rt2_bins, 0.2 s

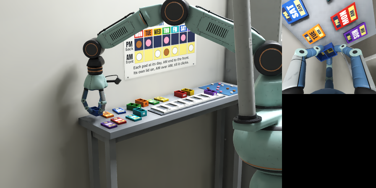R 495 407 897, 1 0 -100, -48 88 0, 33, tips 0 -25 146, 21 12 146, -21 13 147. Base. Camera -861 1261 1416, 75 -60 -28, -63 -78 -2

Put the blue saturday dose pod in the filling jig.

0 126 115 140 128 128 128 223 128 128 128 128 128 128 128 128 128 128 128 128
